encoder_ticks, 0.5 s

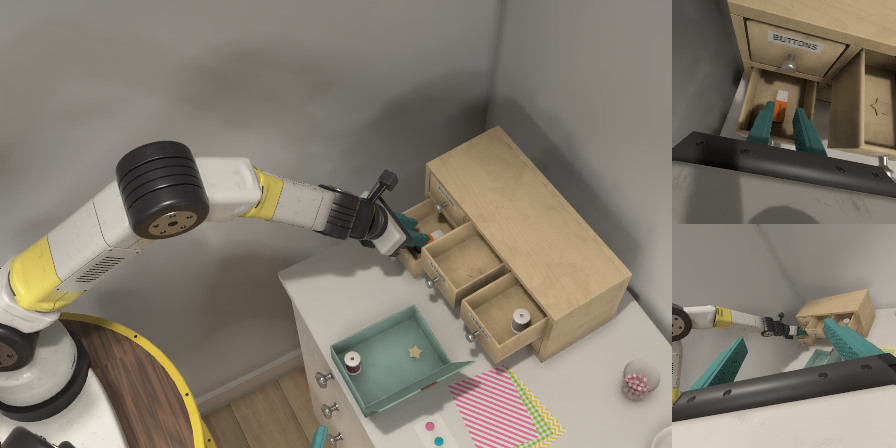R joints 67 6 9 113 65 97 71, 451 -337 1242, 62 77 -18, 69 -64 -34, 110. L joints -27 48 -27 101 134 2 61, 773 91 892, 62 4 -78, 6 -100 0, 28. Camera 304 -673 2350, 20 49 -85, 89 -46 -5
2814,2115,2148,3333,2792,3146,2856,110,1738,2590,1739,3194,3573,2069,2743,28

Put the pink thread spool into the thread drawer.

2814,2115,2149,3333,2792,3145,2856,110,1631,2460,1754,3346,3565,1982,2773,28
